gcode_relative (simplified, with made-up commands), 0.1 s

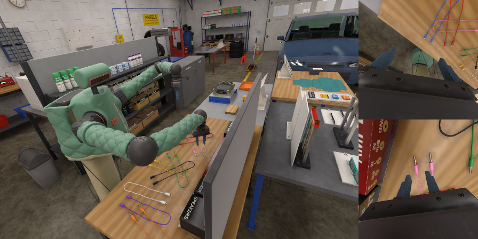R 759 -110 85, -1 -1 -100, -96 -28 1, 36. L 598 237 307, 0 0 -100, 0 -100 0, 110. Base. Camera 756 -1053 814, -12 86 -49, 99 8 -10

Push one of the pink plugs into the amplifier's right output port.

T1 G91 G1 X0.5 Y0.8 Z-1.2 A-0.1 B-0.1 C-0.4 S36.5
T2 G91 G1 X-0.4 Y-0.2 Z0.2
